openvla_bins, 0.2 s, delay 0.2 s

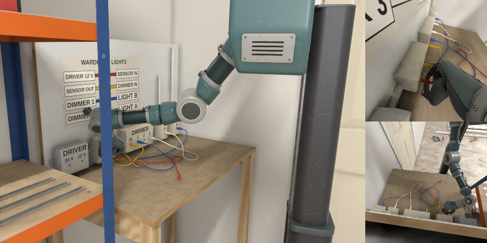R -301 142 1215, -38 83 41, 64 -8 77, 0, tips 16 37 106, 18 57 108, 7 45 63, -10 43 56, -22 41 51. Base. Camera 442, 2 -98 -21

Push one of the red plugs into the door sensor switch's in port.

128 128 128 128 128 128 1 128 128 128 128 128 129 128 128 128 128 128 128 128 128 128 128 128 128
